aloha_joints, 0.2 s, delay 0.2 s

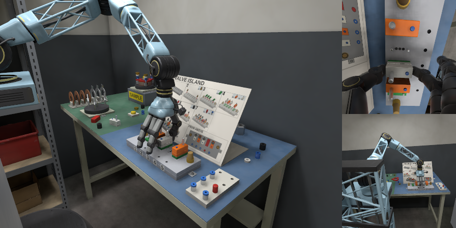R joints -4 62 -57 109 67 53 85, 555 -383 64, -2 -1 -100, -99 -11 2, 51, tips 0 -38 175, 30 95 177, 0 36 178, -30 96 176. Torso joints 594. Base. Camera 150 -1007 443, 54 77 -35, 82 -57 0
[-0.071, 1.084, -0.998, 1.896, 1.172, 0.917, 1.492, 0.33, 0.000, -0.038, 0.175, 0.030, 0.095, 0.177, 0.000, 0.036, 0.178, -0.030, 0.096, 0.176, 0.594, 0.000, 0.000, 0.000]

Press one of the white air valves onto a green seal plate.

[-0.077, 1.091, -1.008, 1.896, 1.180, 0.925, 1.487, 0.35, 0.000, -0.039, 0.175, 0.030, 0.094, 0.177, 0.000, 0.037, 0.177, -0.030, 0.096, 0.176, 0.594, 0.000, 0.000, 0.000]
